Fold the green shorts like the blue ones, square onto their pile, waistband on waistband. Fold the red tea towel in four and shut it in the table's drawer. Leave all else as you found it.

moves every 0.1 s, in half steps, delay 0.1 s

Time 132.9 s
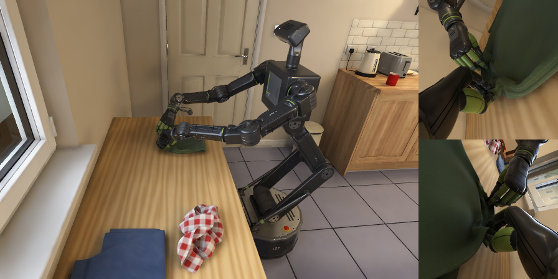C531 R448685568455587479512483402000t521547622i523563627m504556625r487552621l473554609e530646638 L455685537451587501523514404000t520451620i522437627m505448624r487450622l473449610e551631489

R496494513515506492500t496512493i497484494m500497498r500504500l500504501 L502496490492496488500t497491496i498518494m500501499r500495500l499495500
R496494513518508491500t494485501i497502498m500511500r500511500l500511501 L500494486490496488500t495517504i498498498m499486501r500486500l498482500
R498494514517508493500t494477502i498508499m500513500r500516500l500515500 L501494482492494489500t494526504i498492498m500484500r500483501l500480500
R500496510511506496500t495476502i499510499m500512500l500513500 L504496490495496493500t494528504i499491498m500484500r501488500l501486500
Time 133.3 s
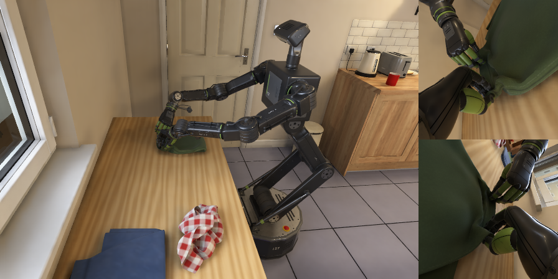C531 R447684571459591492507494400014t516536623i521564625m504565625r487562621l472564610e527641636 L454684534459591495527507404012t517463623i521436625m504436625r487438622l471434610e548627491

Rt498485501m500506500r500509500 L502496498t497516501m500492500r501491500l501493499
Rt500495500i500502500l500504499 Lt499505500i500498500m500498500
Rt501501500m500499500 Lt500499500m500501500r500497500
hold
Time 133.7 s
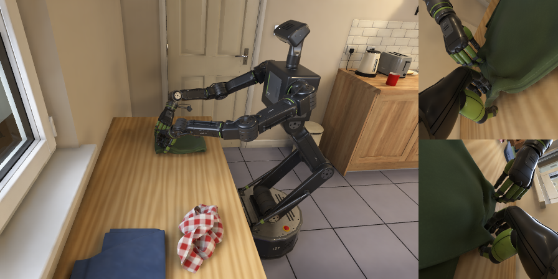C531 R447684572460591494505496400033t515522624i521571625m504571625r487571621l472573609e527641636 L454684534460591494528506404034t514478624i521429625m504429625r488429622l472427609e548627492

hold
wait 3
R504496503 L504496499
R502498512502500498500 L506498491498500498500
R498498524t500499500m500501500l500501500 L505498483r500499500
